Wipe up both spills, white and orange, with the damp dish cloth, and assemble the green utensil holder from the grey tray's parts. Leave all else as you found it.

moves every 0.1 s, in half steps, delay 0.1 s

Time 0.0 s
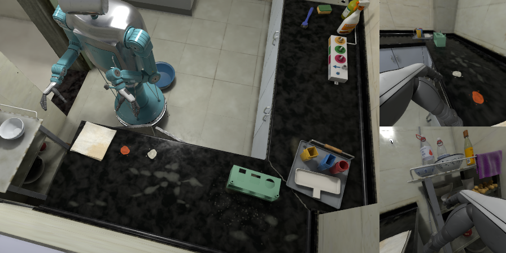C567 R299829427539547420418477447096t515488623i521606624m504606625e311829548 L410824411477574437403490524096t515512623i521394624m504394625e441832483

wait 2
L500498496496498500500
L501494490491496501500
L501488483484494501500
L501482478477492500500e496500505
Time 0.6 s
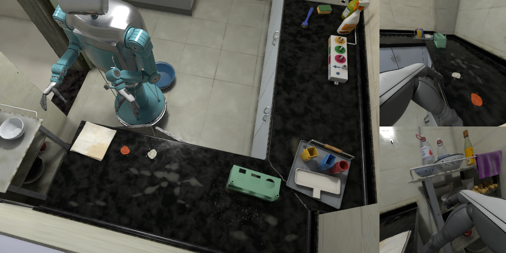C567 R299829427538547420418477447096t515488623i521606624m504606625e311829548 L410823409478570432403491522096t515512623i521394624m504394625e441832482

L499478472469490500500e494500509
L498472471465490501500e495500508
L494464468458492500500e497500507
L489456467452494502500e497500507
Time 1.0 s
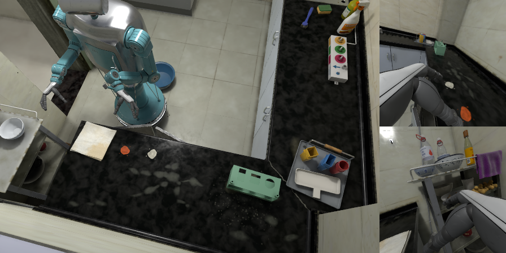C567 R299829427538547420418477447096t515488623i521606624m504606625e311829548 L410816403483550415402496517096t515512623i521394624m504394625e440832484

L481450469446498501500e495500508
L470444474441504499500e495500508
L457440480438512499500e496500509
L439440489437520497500e496498509
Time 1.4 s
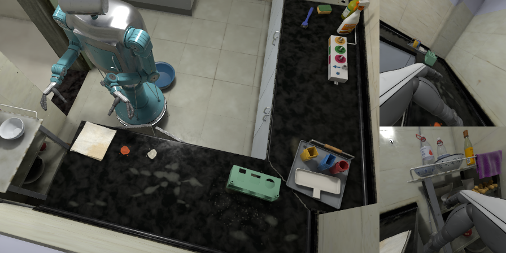C567 R299829427538547420418477447096t515488623i521606624m504606625e311829548 L403803396481512403402503520096t515512623i521394624m504394625e439832485

L420444500437530494500e495498510
L398452514441542492500e495500510
L378466527446552489500e496500509
L363480541453564485500e498500508
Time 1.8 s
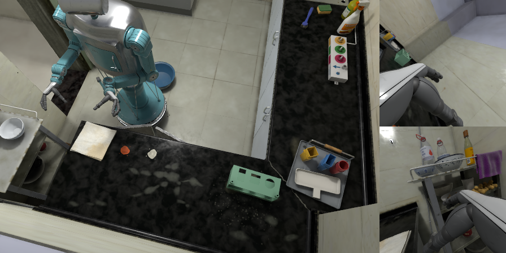C567 R299829427538547420418477447096t515488623i521606624m504606625e311829548 L382792399455475414411521541096t515512623i521394624m504394625e437832487

L355494555460572480500e502500503
L359506565464578476500e508500495
L373512565470578471500e517500482
L394522561478576464500e524500471
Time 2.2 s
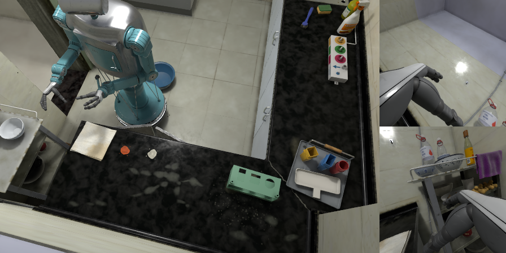C567 R299829427538547420418477447096t515488623i521606624m504606625e311829548 L351792413415469458447548571096t515512623i521394624m504394625e438832487

L412536552487570456500e529500460
L425556542500560448500e527498457
L433570532512546443500e518498458
L441578527521534442500e507498462
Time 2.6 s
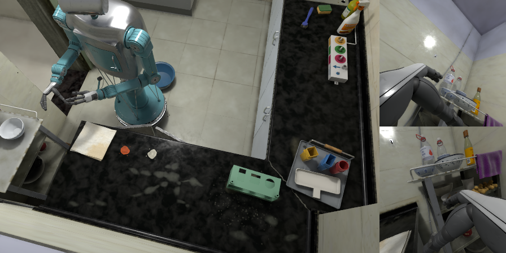C567 R299829427538547420418477447096t515488623i521606624m504606625e311829548 L334804424400501499500557582096t515512623i521394624m504394625e442832479

L449582525526524444500e498498466
L463582516529512444500e491498470
L479580511530500446500e489498471
L496576500528490447500e489498474
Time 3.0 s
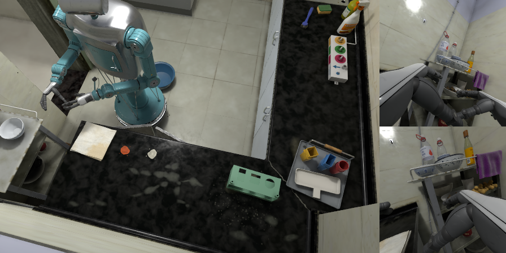C567 R299829427538547420418477447096t515488623i521606624m504606625e311829548 L326823429409538514527533590096t515512623i521394624m504394625e440832473

L510570486526480451500e489496474
L522562479524472455500e487496475
L534552472521464458500e487496475
L545540467517458463500e488496477
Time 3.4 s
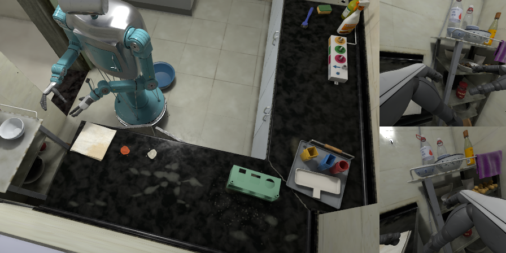C567 R299829427538547420418477447096t515488623i521606624m504606625e311829548 L331837425423564506516509598096t515512623i521394624m504394625e438831468

L552528465511454469500e488496477
L558518464507450474500e489496479
L559508466503450479500e488494481
L561502469502450485500e489494483
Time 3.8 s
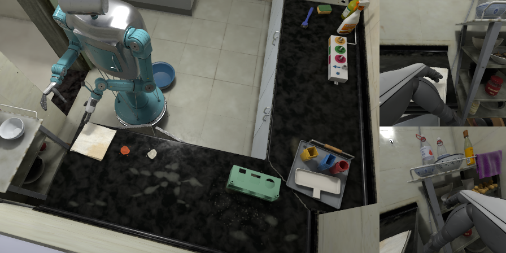C567 R299829427538547420418477447096t515488623i521606624m504606625e311829548 L343842417437577486482503598096t515512623i521394624m504394625e436830464

L559494473500452488500e489496483
L557490478497454492500e490496485
L555486482496456493500e490496485
L551486487495460496500e492496486
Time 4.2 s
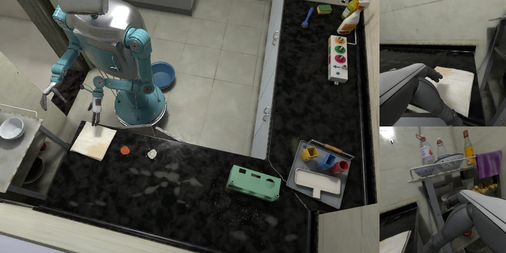C567 R299829427539547420418477447096t515488623i521606624m504606625e311829548 L355840411450580466451506587096t515512623i521394624m504394625e434829461

L543486490494464499500e491496489
L538486493494470499500e492496491
L533486496494474499500e493496493
L525490499496480500500e494498494
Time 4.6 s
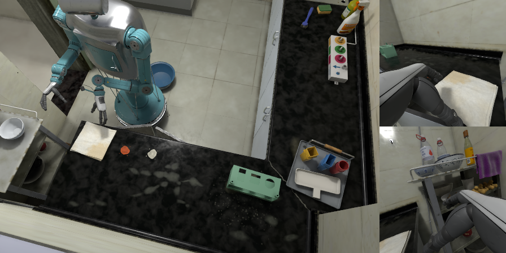C567 R299829427538547420418477447096t515488623i521606624m504606625e311829548 L364837409460578452432510573096t515512623i521394624m504394625e433828459

L516492499497486499500e495498496
L511494498498490501500e496498498
hold
hold
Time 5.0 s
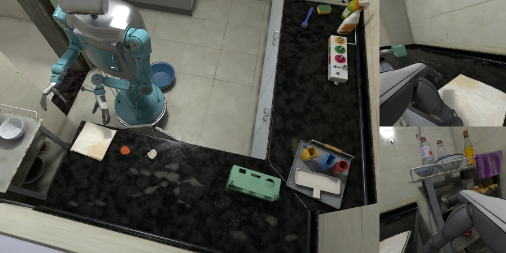C567 R299829427538547420418477447096t515488623i521606624m504606625e311829548 L367835408463577448427510567096t515512623i521394624m504394625e433828458

hold
L492508484t500497501i500503501m500504500
L484516463t500491501i500509501m500509500
L475524440t500489501i500511501m500512500
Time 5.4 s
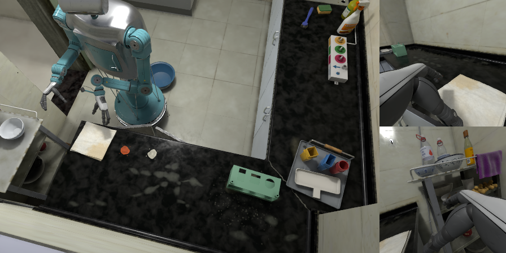C567 R299829427538547420418477447096t515488623i521606624m504606625e311829548 L365837405463577448427510567096t515509624i521398625m504397625e431828457

L468528426t500489500i500512500m500512500e475488468
L466532422499502498500t500496500i500501500m500501500e472484463
L468530423t500482501i500511501m500506500
L474524439t500496500i500503500m500504500
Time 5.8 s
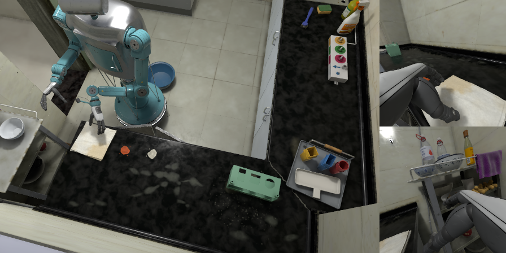C567 R299829427538547420418477447096t515488623i521606624m504606625e311829548 L359843389464578448427511567076t515498625i521407626m504406625e426825451

L481516455t500484500i500511500m500507500
L490510476t500505499i500497499m500501500
Li500498500
Lm500499500
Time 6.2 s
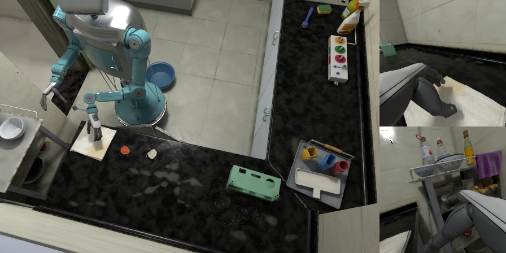C567 R299829427538547420418477447096t515488623i521606624m504606625e311829548 L356846383464577448427511568065t515492625i521412626m504411625e423823449

Li500499500
hold
L499510498
L496526493
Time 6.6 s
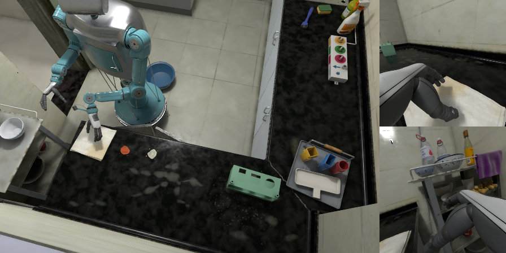C567 R299829427539547420418477447096t515488623i521606624m504606625e311829548 L356846383464577448427511568070t515496624i521411626m504411625e423823449

L495540492501498502500
L494544490
L495542492
L494536494e496496498
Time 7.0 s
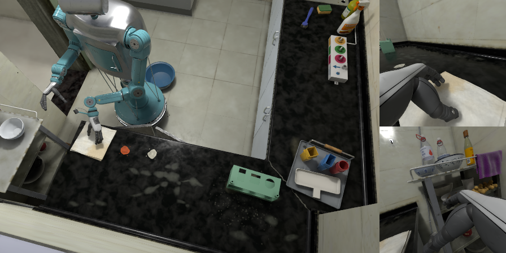C567 R299829427538547420418477447096t515488623i521606624m504606625e311829548 L355855381463577448426510567070t515496624i521411626m504411625e421823450

L496526498
L499512498
hold
Lt499500500
hold
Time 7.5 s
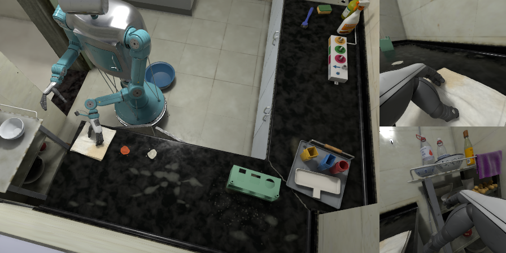C567 R299829427539547420418477447096t515488623i521606624m504606625e311829548 L354858381463577448426510567069t516495624i521411626m504410625e421823450

Lt499496500i500501500m500503500
L500506500t499494500i500504500m500505500
L500508500
Lt499494500i500504500m500505500
Lt498495500i500504500m499505500
Lt498495500i500504500
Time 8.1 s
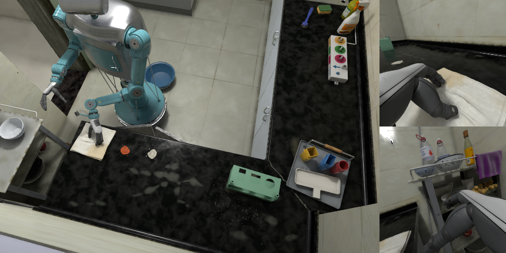C567 R299829427538547420418477447096t515488623i521606624m504606625e311829548 L354858381463577448426510567059t517490624i521416626m505415625e420823450

Lt498495500i500504500m499505500
Li500505500m499505500
Lt498496500i500505500
Lt498496500i500505500m500505500
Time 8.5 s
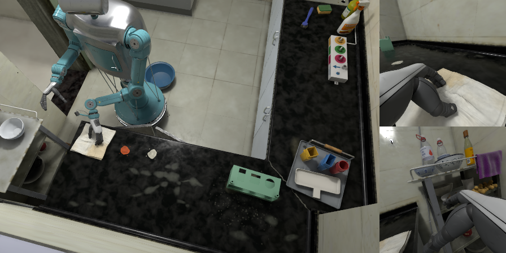C567 R299829427538547420418477447096t515488623i521606624m504606625e311829548 L354858381463577448426510567051t517486624i521421626m504417625e420823450

Lt498496500i500506500m500505500
Lt498496500i500506500
Lt498496500i500506500m499505500
Lt499496500i500506500m499505500
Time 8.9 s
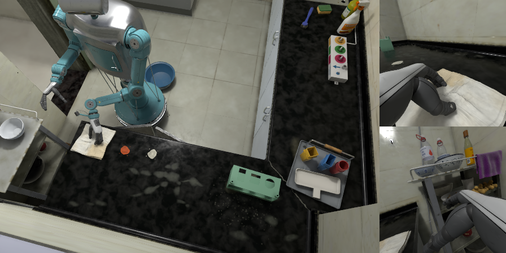C567 R299829427538547420418477447096t515488623i521606624m504606625e311829548 L354858381463577448426511567043t516483624i521428626m505420625e420823450

Lt499496500i500506500m499505500
Lt499496500i500506500m499505500
Lt499496500i500506500m499505500
Lt498495500i500506500m499505500
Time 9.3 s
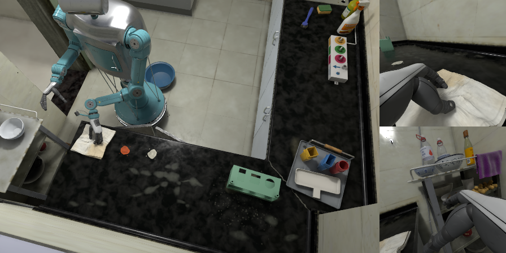C567 R299829427538547420418477447096t515488623i521606624m504606625e311829548 L354858381463577447426511567035t517479625i521435626m505423625e420823450

Li500507500m499505500
L500506500t499495500i500507500m499505500
Lt499495500i500507500m500505500
Lt499494500i500507499m500505500
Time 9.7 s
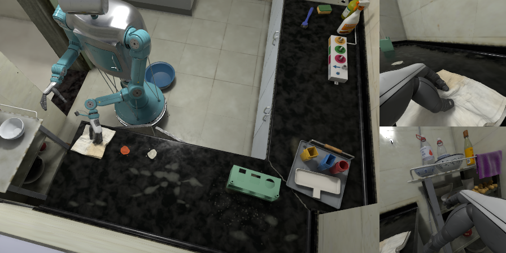C567 R299829427538547420418477447096t515488623i521606624m504606625e311829548 L354858380463577447426511567025t516475625i521442626m504427625e420823450

L504506500t499494499i500508499m500505500
L526504496502498499500t499494499i500507499m499505500
L552504489502494499500t499494499i500507499m499505500
L572504483503490501500i500506498m499504500
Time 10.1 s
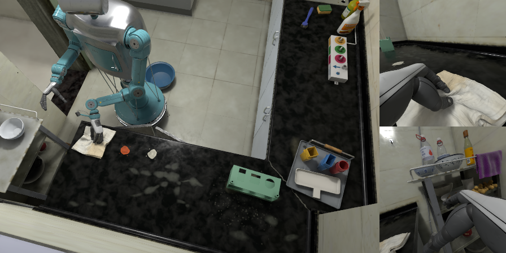C567 R299829427539547420418477447096t515488623i521606624m504606625e311829548 L359858379465577447425511566015t516471625i521449626m504434625e424824450

L582506480503488501500t499494500m500504501
L586506479500488500500t499499500m500503501e557504497
L588506478499488498500m500503501e559500496
L588506478502488499500t500498499m500504501e558500499
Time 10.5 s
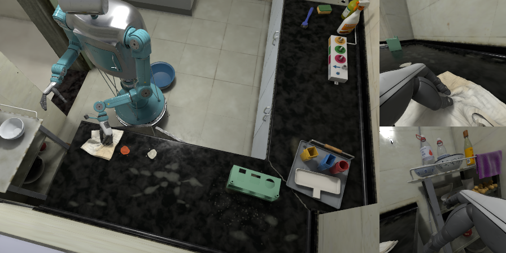C567 R299829427539547420418477447096t515488623i521606624m504606625e311829548 L376858375468577444420511560010t515472625i521455624m505439625e435825449

L586506479502488499500e555498501
L586506479502488499500m500504501e553496502
L587506481502488499500m499504501e552494503
L587506481502488499500m499504500e552494503
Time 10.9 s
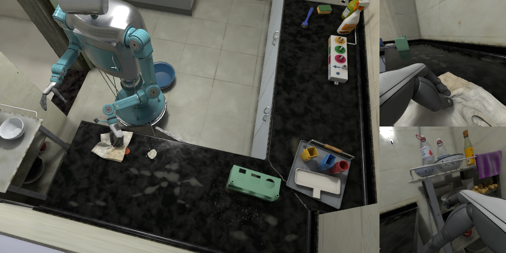C567 R299829427539547420418477447096t515488623i521606624m504606625e311829548 L393857371473577442416510553008t515474625i521456623m505445625e446824450

L587508481502488499500m500505500e552492503
L588508483502488499500m500504500e551490506
L589508484502488499500m500504501e552488508
L589508487500490500500t500492498i500498501m500499500e553486509
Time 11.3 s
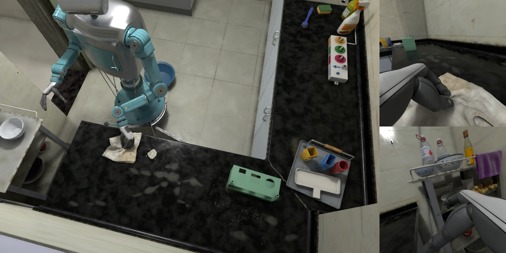C567 R299829427539547420418477447096t515488623i521606624m504606625e311829548 L410857367477577441412510546007t515475625i521457623m504449625e457822451

L588508490502490499500t501476494i499507497m500503498e553484509
L588510490501492497500t503461485i497516491m501508495e553482509
L588508490501490497500t505453477i496523485m501513493
L590508489502490499500
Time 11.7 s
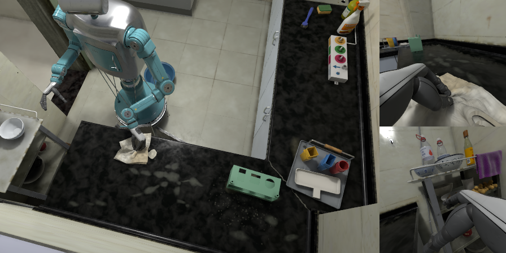C567 R299829427539547420418477447096t515488623i521606624m504606625e311829548 L430857364482577439409510540002t516470625i521455624m504451624e468818452

L590508489502490499500
L591508491502490499500t505456478e547474508
L589508492502490499500t505456478m503511495
L588510490502492499500
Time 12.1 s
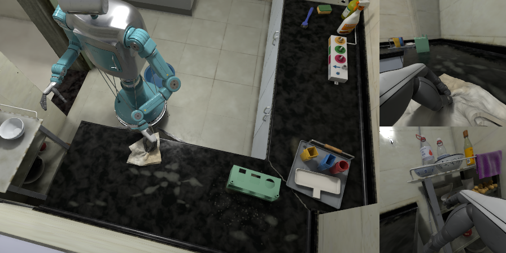C567 R299829427539547420418477447096t515488623i521606624m504606625e311829548 L445857362485577438407510535000t516469624i521454624m502452623e477813454

L584510488502492499500t505456477
L563510472502492499500
L531510459
L483510468502500499500m503510494e475508475
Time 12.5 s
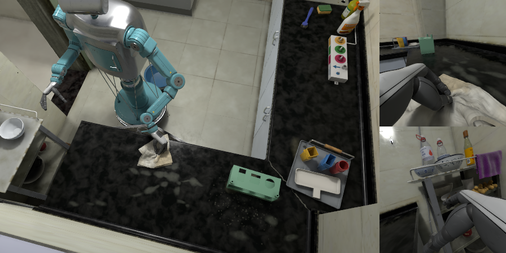C567 R299829427539547420418477447096t515488623i521606624m504606625e311829548 L458857357488577437405510531000t516469624i521454624m502453624e480810453

L440510490502506499500e467516481
L416510505500508500500e459524488
L409510509500508500500e455526493
L409510512501510502500
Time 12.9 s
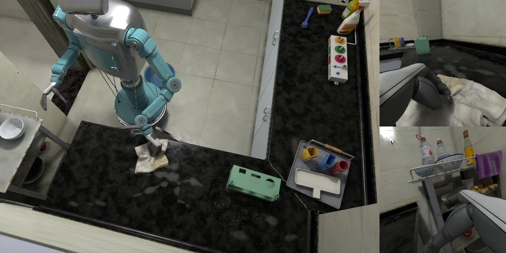C567 R299829427538547420418477447096t515488623i521606624m504606625e311829548 L444857356486577438407511535000t517468624i521454624m503452624e473814450

L410510514503510501500
L411510513502510499500
L411510513500508500500
L410510511501508502500e449516490
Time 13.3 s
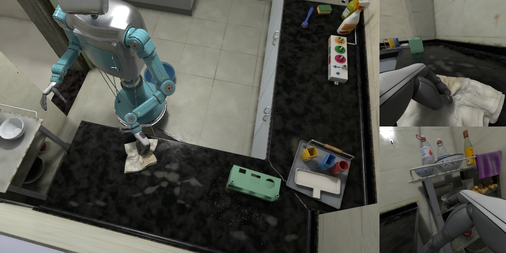C567 R299829427538547420418477447096t515488623i521606624m504606625e311829548 L426857359482577439409511540000t517468624i521454624m503452624e464818449

L410510514503510501500
L410510514502510499500
L411508516502510499500
L411508520501510502500
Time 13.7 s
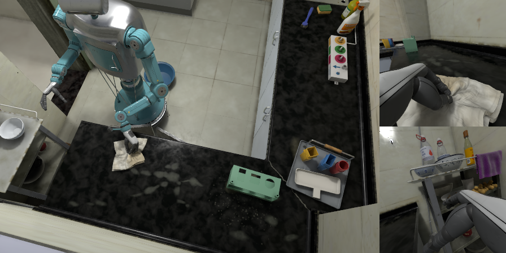C567 R299829427538547420418477447096t515488623i521606624m504606625e311829548 L409857361479577440412511546000t517468624i521454624m503453623e453821447

L412510525501512502500e451510497
L410510530502514499500e454508498
L412508533502514499500e452508502
L411508535503514501500e449508506
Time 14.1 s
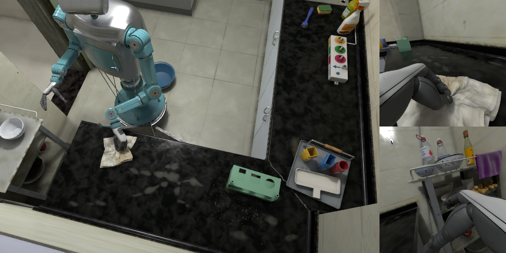C567 R299829427538547420418477447096t515488623i521606624m504606625e311829548 L391857367474577442416511553000t517468624i521454624m503453623e443823447

L411508535501512502500e448506507
L409508536500514500500e445504506
L407506537502514499500e445504506
L406504538502514499500e440502507
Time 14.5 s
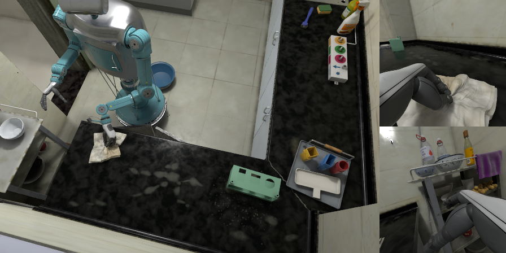C567 R299829427538547420418477447096t515488623i521606624m504606625e311829548 L370857374468577445421511561000t517468624i521454624m503453623e432824448

L407504537502514499500e441498508
L419504532501512502500e448494507
L436502526501510502500
L462502514
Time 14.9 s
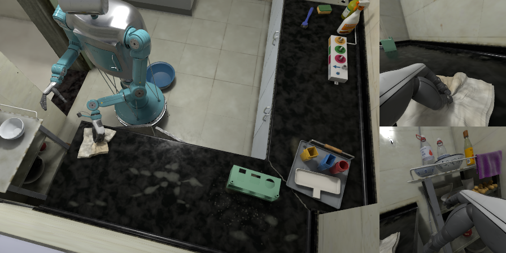C567 R299829427538547420418477447096t515488623i521606624m504606625e311829548 L356857380464577447425510566000t517468624i521454624m503453623e422823449

L483504506500504500500
hold
hold
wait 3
L501502502t503459480i496523487m502508496
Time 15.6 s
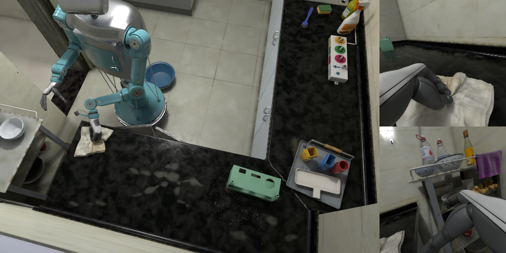C567 R299829427538547420418477447096t515488623i521606624m504606625e311829548 L354857380463577448426510567000t517468624i521454624m503453623e421823449

L501500502t501478491i499504497m501494500
Lt498508500i501474504m500474503
L500502500t498523500i501466502m500468503
Lt498529500i499463499m501466501
Lt498526499i499477497m503473498
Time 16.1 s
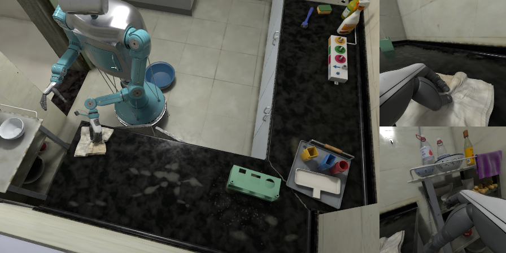C567 R299829427538547420418477447096t515488623i521606624m504606625e311829548 L354857381463577448427510567034t516478625i522429627m503428626e421823449

Lt499511499i499490498m503481497
Lt499504499i500499500m502488498
Lt500499501i500503501m500499501
L500496500t500490501i500507501m499507502
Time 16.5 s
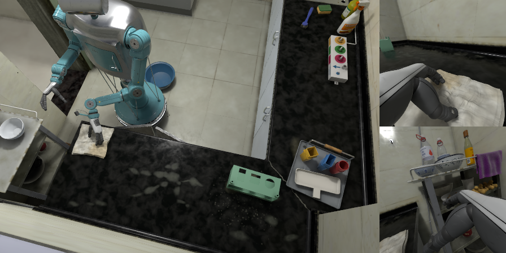C567 R299829427538547420418477447096t515488623i521606624m504606625e311829548 L354857381463577448427510567070t515494624i521414625m506405623e421823449

L503476505t501480499i500513499m499512501
L505452508t502470496i499518498m499513500
L508424514t500505500i500494500m499503501
L511406514m499499501e507494484
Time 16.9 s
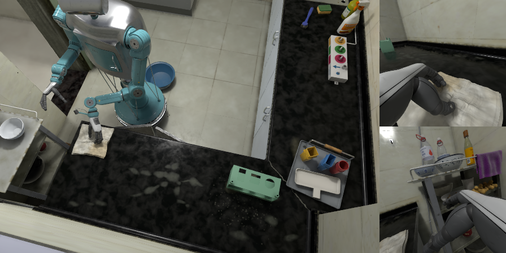C567 R299829427539547420418477447096t515488623i521606624m504606625e311829548 L355850382463577448427510567034t516472623i521429624m505417625e422823449

L510396513e500488477
L508394509e490484473
L503394505e480480472
L501398502e473476472
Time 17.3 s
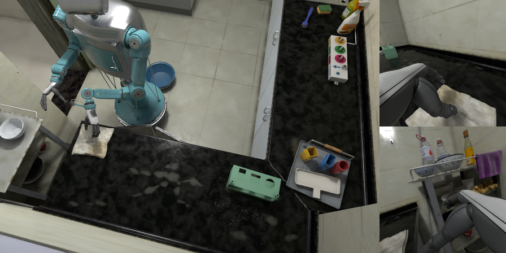C567 R299829427539547420418477447096t515488623i521606624m504606625e311829548 L357829384463577448427510567061t515491625i521415626m504415626e421820444

L500416500e474476474
L500440500
L498468501
hold
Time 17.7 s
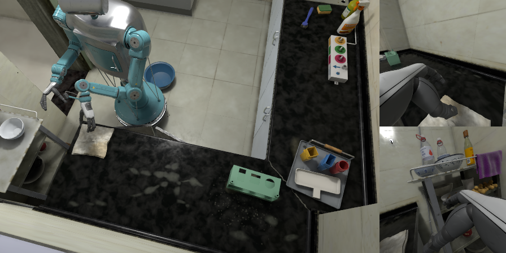C567 R299829427538547420418477447096t515488623i521606624m504606625e311829548 L357813385463577448427510567061t515491625i521415626m504415626e417816440

hold
hold
B500502501
B501506503
L502500499 B503513506
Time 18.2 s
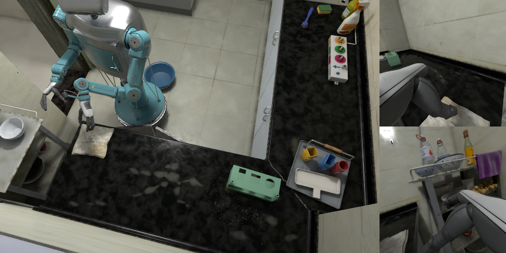C567 R300829426539547420418478447096t515488623i521606624m504606625e312829547 L358812385463577448426510567061t515491625i521415626m504415626e418816439

B505520509
B506528512
B507534515
B508540518
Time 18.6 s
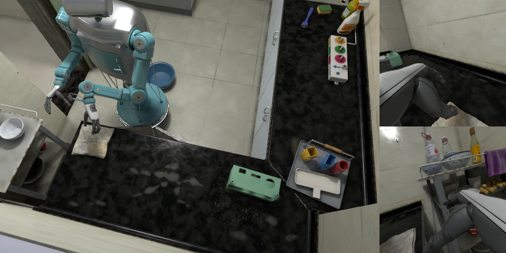C567 R311829418541547422420478444096t515488623i521606624m504606625e321829538 L370812378465577447424510565061t515491625i521415626m504415626e430816434

B509545520
B510551522
B511555525
B511559527
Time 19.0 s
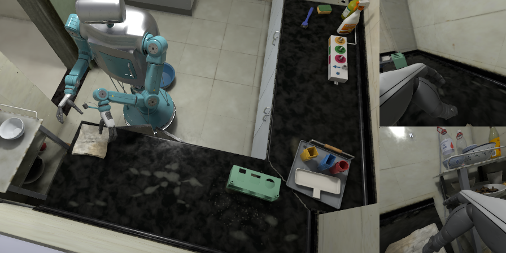C567 R335829402546547424424477440096t515488623i521606624m504606625e338829521 L397812365468577445420510560061t515491625i521415626m504415626e455816425

B512563528
B513566529
B513568530
B513570531
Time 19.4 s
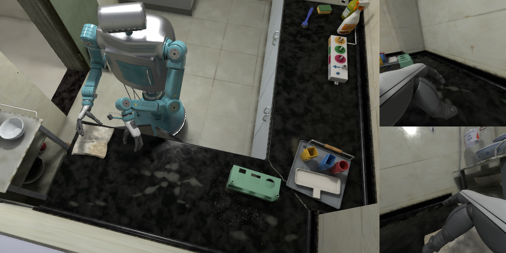C567 R370829382552547429429477433096t515488623i521606624m504606625e363829501 L434812351473577442416510553061t515491625i521415626m504415626e487816415

B513571532
B513570532
B513569531
B513568530
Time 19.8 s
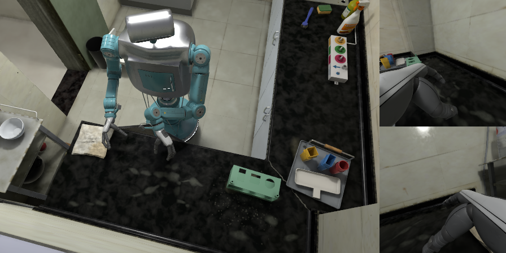C567 R410829364559547434436477427096t515488623i521606624m504606625e392829482 L477812340479577440411510544061t515491625i521415626m504415626e524816409

B513567530
B512564529
B512561527
B511556525
